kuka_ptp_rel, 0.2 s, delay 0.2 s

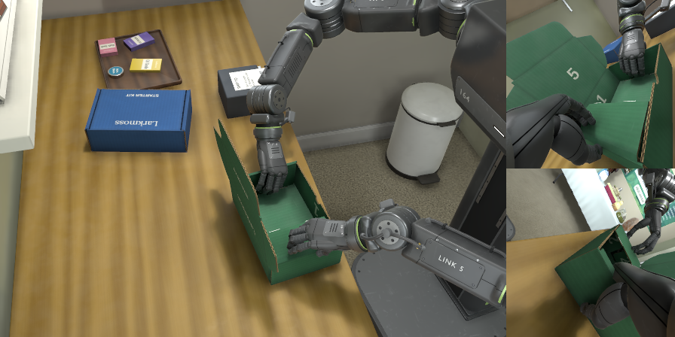R joints 71 46 -88 90 103 -45 -70, 541 -128 17, 29 3 -96, -10 100 0, 3, tips 13 33 102, 17 49 104, 4 49 103, -10 48 101, -23 50 92. L joints 74 52 -90 112 46 -36 40, 537 97 82, 18 -17 -97, -77 59 -25, 33, tips 9 -21 104, 17 -62 105, 3 -71 105, -11 -75 102, -23 -77 91. Torso joints 706. Base. Camera 857 609 958, -24 -63 -74, -94 34 1

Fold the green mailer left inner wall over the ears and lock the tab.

R: GRIP(0.0)
L: PTP_REL {A1 2.56, A2 -1.36, A3 -2.80, A4 -3.39, A5 15.67, A6 0.85, A7 -18.31}
L: GRIP(33.9)
L: SET_thumb({thumb_x -0.7, thumb_y 12.0, thumb_z 2.0})
L: SET_index({index_x 0.0, index_y -7.5, index_z 0.9})
L: SET_middle({middle_x 0.2, middle_y -4.1, middle_z 1.3})
L: SET_ring({ring_x -0.1, ring_y -3.0, ring_z 0.1})
L: SET_little({little_x 0.0, little_y -1.9, little_z -0.4})
